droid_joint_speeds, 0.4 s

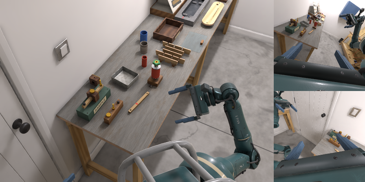R joints -20 52 72 125 -60 88 -48, 304 -375 363, 64 66 -39, 77 -53 37, 110. L joints 20 6 1 142 -107 98 -5, 343 51 295, 27 -91 -31, -92 -34 20, 110. Torso joints 441. Base. Camera -7 166 1149, 46 -47 -75, -72 -70 1

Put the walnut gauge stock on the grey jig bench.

[0.00, 0.00, 0.00, 0.00, 0.00, 0.00, 0.00, 0.00, 0.00, 0.00, -0.01, 0.00, 0.00, 0.00, 0.00, 0.00, 0.000, -0.071, -0.180, 0.293]
